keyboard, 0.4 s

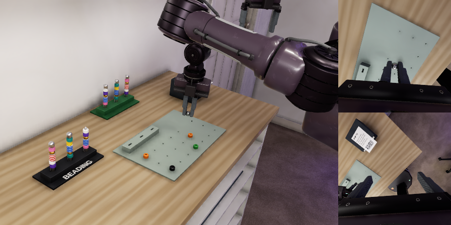R 347 300 1259, 0 100 0, 97 0 24, 110. L 123 546 1036, 0 100 0, 97 0 -23, 14. Base. Camera 1509, 5 47 88, 99 -11 0

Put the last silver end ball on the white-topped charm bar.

L> a81 r19 s50 q28 x14
